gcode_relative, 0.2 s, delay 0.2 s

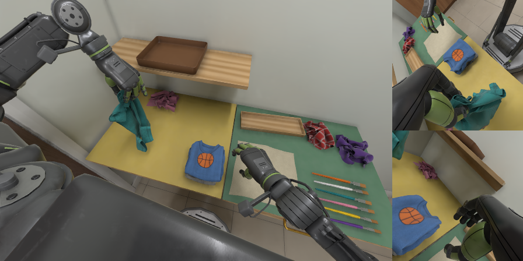R 336 -44 193, 30 22 -93, 75 55 37, 48, tips 15 15 124, 21 78 126, 4 78 125, -13 79 122, -28 81 110. L 355 368 341, 4 24 -97, 4 97 24, 2, tips 17 -29 124, 19 -46 124, 4 -46 125, -13 -47 122, -28 -90 109. Base. Head 20 55. Camera 89 27 679, 54 20 -82, 34 -94 0

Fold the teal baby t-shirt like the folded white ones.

T1 G91 G1 X0.0 Y0.0 Z0.0 A0.0 B0.0 C0.0 S47.7
T2 G91 G1 X0.0 Y0.0 Z0.0 A0.0 B0.0 C0.0 S0.0
